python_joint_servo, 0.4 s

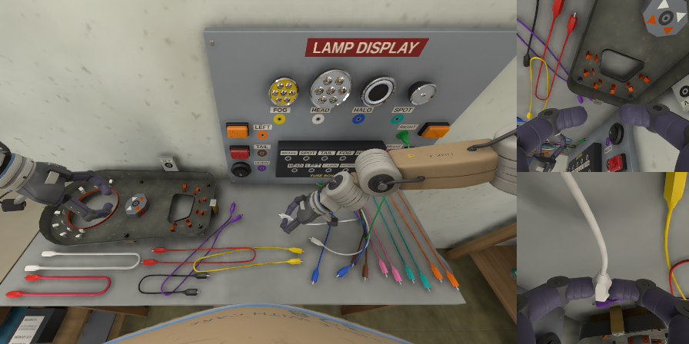R joints 82 30 -115 106 -33 -15 2, 366 -80 910, 15 47 -87, -91 41 6, 9, tips 0 -14 129, 0 12 129. L joints 128 81 -124 126 -64 13 -12, 330 343 1075, 22 -38 -90, 87 50 0, 26, tips 0 22 130, 0 -21 131. Torso joints 603. Base. Head 0 50. Camera 92 2 1468, 64 0 -77, 0 -100 0
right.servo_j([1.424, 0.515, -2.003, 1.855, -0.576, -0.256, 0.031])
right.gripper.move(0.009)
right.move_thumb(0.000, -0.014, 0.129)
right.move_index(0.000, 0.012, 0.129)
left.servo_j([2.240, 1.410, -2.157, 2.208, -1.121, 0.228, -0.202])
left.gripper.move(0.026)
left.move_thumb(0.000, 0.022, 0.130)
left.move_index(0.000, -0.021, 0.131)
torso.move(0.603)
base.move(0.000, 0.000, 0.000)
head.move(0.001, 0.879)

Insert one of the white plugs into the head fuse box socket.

right.servo_j([1.488, 0.402, -1.923, 1.906, -0.875, -0.486, 0.803])
right.gripper.move(0.000)
right.move_thumb(0.000, 0.003, 0.117)
right.move_index(0.000, -0.013, 0.111)
left.servo_j([2.240, 1.410, -2.157, 2.209, -1.121, 0.227, -0.201])
left.move_index(0.000, -0.021, 0.130)
